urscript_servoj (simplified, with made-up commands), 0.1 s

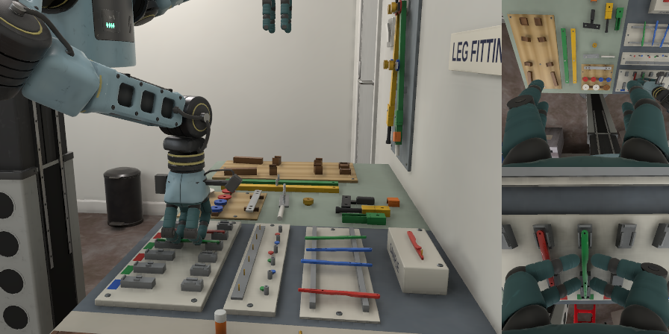R joints 38 62 -80 122 49 -73 155, 310 -216 4, 0 -1 -100, -1 -100 1, 12, tips 19 -14 109, 19 14 109, -19 14 109, -19 -14 109. L joints 115 39 -92 102 -68 99 -25, 434 125 382, 0 0 -100, 0 -100 0, 112, tips 19 66 131, 19 -66 131, -19 -66 131, -19 66 131. Torso joints 773. Base. Camera 515 -957 316, -13 97 -23, 99 13 -1
right: servoj([0.6565, 1.0777, -1.3999, 2.1369, 0.8523, -1.2810, 2.7102])
right: rq_move(228)
right: set_thumb([0.019, -0.014, 0.109])
right: set_index([0.019, 0.014, 0.109])
right: set_middle([-0.019, 0.014, 0.109])
right: set_ring([-0.019, -0.014, 0.109])
left: servoj([2.0022, 0.6746, -1.6106, 1.7864, -1.1915, 1.7218, -0.4368])
left: rq_move(0)
left: set_thumb([0.019, 0.066, 0.131])
left: set_index([0.019, -0.066, 0.131])
left: set_middle([-0.019, -0.066, 0.131])
left: set_ring([-0.019, 0.066, 0.131])
set_torso([0.773])
set_base([0.000, 0.000, 0.0000])

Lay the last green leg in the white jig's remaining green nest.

right: servoj([0.6873, 1.0715, -1.4018, 2.1332, 0.8717, -1.2902, 2.5931])
right: rq_move(225)
right: set_thumb([0.019, -0.015, 0.109])
right: set_index([0.019, 0.015, 0.109])
right: set_ring([-0.019, -0.015, 0.109])
set_base([0.000, 0.000, 0.0002])
